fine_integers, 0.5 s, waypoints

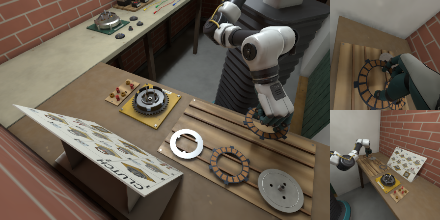R 507 -446 124, 0 0 -100, 99 15 0, 28, tips 16 13 126, 21 78 126, 6 35 76, -9 33 67, -20 32 66. Base. Camera 720 -805 558, -63 14 -76, 28 96 -6
50667,-44562,12428,20495,23783,26,2804,1555,1309,12622,2136,7756,12584,559,3470,7588,-931,3287,6688,-1957,3232,6644,0,0,0

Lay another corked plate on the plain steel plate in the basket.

46820,-49600,12534,24719,19365,61,5905,1367,-818,12357,2201,9709,12469,559,3473,7583,-883,3297,6796,-1809,3263,6572,-2,-6,1
